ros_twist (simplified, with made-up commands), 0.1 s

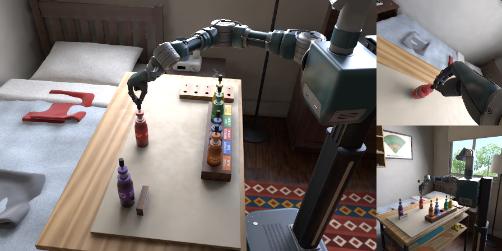R 678 -180 233, 3 0 -100, 93 -36 3, 0, tips 15 43 124, 23 52 125, 7 49 123, -10 40 59, -21 39 54. Base. Camera 630 845 934, -11 -77 -63, -99 13 2

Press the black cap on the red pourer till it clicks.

twist: {linear: {x: 0.011, y: -0.002, z: 0.058}, angular: {x: 0.00, y: 0.00, z: 0.00}}
gripper: {position: 0.000}
thumb: {thumb_x: 0.000, thumb_y: 0.040, thumb_z: -0.020}
index: {index_x: 0.000, index_y: -0.030, index_z: 0.000}
middle: {middle_x: 0.000, middle_y: -0.010, middle_z: -0.010}
ring: {ring_x: 0.000, ring_y: 0.000, ring_z: 0.000}
little: {little_x: 0.000, little_y: 0.000, little_z: 0.000}
cmd_vel: {linear: {x: 0.000, y: 0.000}, angular: {z: 0.00}}
